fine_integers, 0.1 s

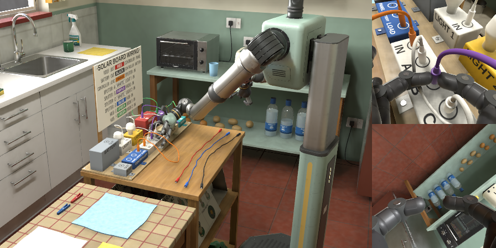R 413 -317 137, 27 -58 -77, 85 -23 47, 20, tips 0 -20 129, 23 103 129, 0 18 130, -23 99 132. L 636 219 68, 28 84 -46, 95 -31 0, 5, tips 0 13 130, 23 -78 145, 0 -10 131, -23 -78 145. Base. Camera -600 1836 947, 50 -78 -37, -84 -54 1
41346,-31720,13689,20361,13631,-1339,1997,0,-1963,12885,2303,10265,12905,0,1804,13040,-2303,9930,13210,63560,21897,6780,-18300,-13281,-11163,518,0,1336,12960,2303,-7785,14548,0,-951,13145,-2303,-7788,14499,0,0,0

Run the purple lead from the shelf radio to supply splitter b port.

41410,-31681,13677,20351,13627,-1345,1991,0,-1941,12885,2303,10291,12950,0,1833,13054,-2303,10313,12831,63525,21908,6249,-18328,-13269,-11113,0,0,-238,11930,2303,-7719,14551,0,1464,11341,-2303,-7797,14492,-1,-6,-5
